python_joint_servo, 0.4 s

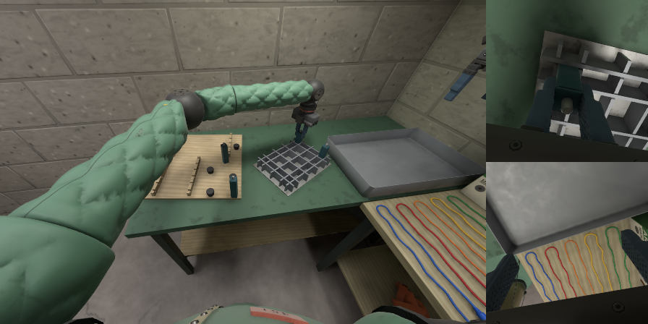R joints -3 109 9 97 109 -93 9, 624 -714 350, 0 0 -100, 0 -100 0, 110. L joints 89 -5 -92 66 89 -87 16, 812 -308 93, 0 0 -100, -82 -58 -1, 24. Torso joints 596. Base. Head -2 43. Camera 144 -11 559, 72 -2 -69, -3 -100 -1
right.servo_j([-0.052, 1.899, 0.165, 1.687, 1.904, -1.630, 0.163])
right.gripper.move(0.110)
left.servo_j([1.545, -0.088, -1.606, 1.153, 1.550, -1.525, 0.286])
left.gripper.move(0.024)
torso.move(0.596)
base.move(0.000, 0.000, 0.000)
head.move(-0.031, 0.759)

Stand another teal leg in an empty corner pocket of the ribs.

left.servo_j([1.544, -0.088, -1.607, 1.153, 1.549, -1.524, 0.287])
left.gripper.move(0.050)
